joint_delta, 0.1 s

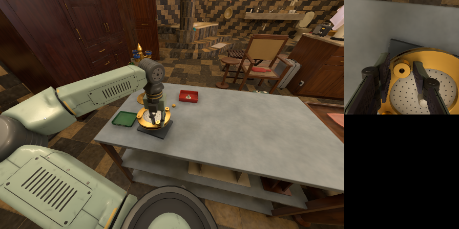R joints -71 109 75 120 66 92 -41, 616 43 119, 0 0 -100, 19 98 0, 33. Torso joints 591. Base. Head -3 44. Camera 238 -4 525, 72 -4 -69, -5 -100 0

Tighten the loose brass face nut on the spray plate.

R498509506500496491209500 B500500500 E500500
